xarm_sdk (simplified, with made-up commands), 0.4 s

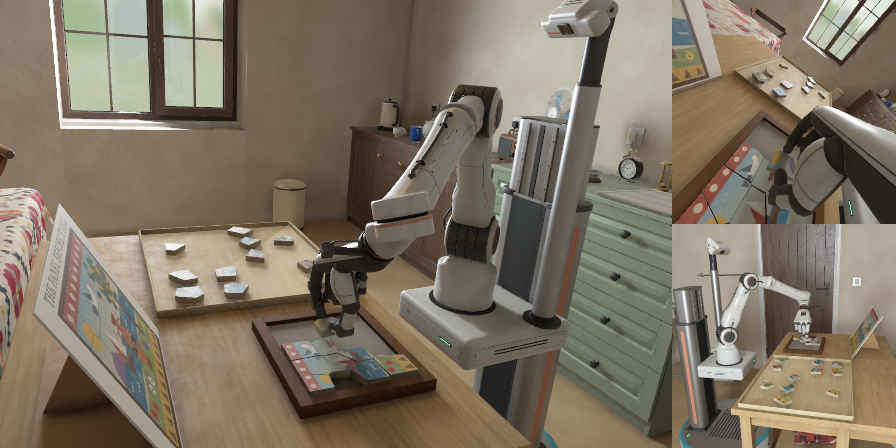R 540 197 60, 6 -4 -100, 3 -100 5, 18, tips 24 39 155, 25 92 157, 9 64 89, -14 61 80, -31 59 73. Base. Camera 931 988 529, -42 -86 -30, -90 43 7
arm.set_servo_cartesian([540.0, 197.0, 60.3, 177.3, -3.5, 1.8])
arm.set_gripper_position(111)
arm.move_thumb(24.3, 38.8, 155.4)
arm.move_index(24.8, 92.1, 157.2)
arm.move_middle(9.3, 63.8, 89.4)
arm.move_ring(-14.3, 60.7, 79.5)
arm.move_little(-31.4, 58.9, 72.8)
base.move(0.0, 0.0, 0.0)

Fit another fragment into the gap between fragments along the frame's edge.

arm.set_servo_cartesian([559.6, 299.5, 51.3, 178.6, -3.9, -4.1])
arm.set_gripper_position(18)
arm.move_thumb(25.0, 50.6, 151.1)
arm.move_index(26.6, 80.2, 152.2)
arm.move_middle(9.2, 63.8, 89.3)
arm.move_ring(-14.4, 61.0, 79.0)
arm.move_little(-30.6, 59.0, 73.3)
base.move(-0.1, -0.2, 0.0)
